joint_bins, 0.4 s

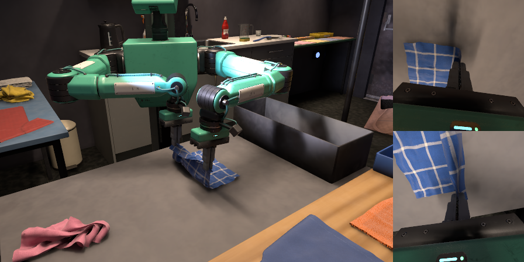R joints 91 13 -90 101 89 -93 61, 505 40 82, 2 -6 -100, 46 -88 6, 2. L joints 89 28 -87 80 89 -87 79, 692 130 85, 4 -8 -100, 46 -88 9, 2. Torso joints 450. Base. Camera 1457 23 534, -91 9 -40, 10 99 -2

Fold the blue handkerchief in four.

129 124 126 127 126 126 132 2 126 133 130 133 128 132 128 0 129 128 128 128
